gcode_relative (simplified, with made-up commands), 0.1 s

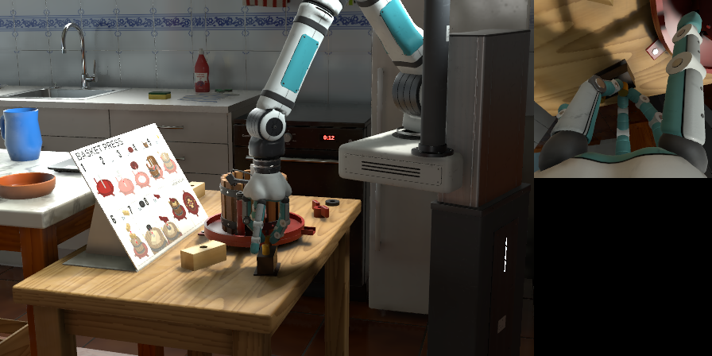R 231 392 71, 0 0 -100, -76 -65 0, 11, tips 0 -13 146, 100 -32 140, 8 11 146, -8 11 147, -100 -33 140. Base. Camera -782 1650 578, 61 -76 -23, -78 -62 -2

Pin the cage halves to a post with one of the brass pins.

G91 G1 X-0.4 Y0.6 Z13.4 A0.0 B0.0 C0.0 S0.0
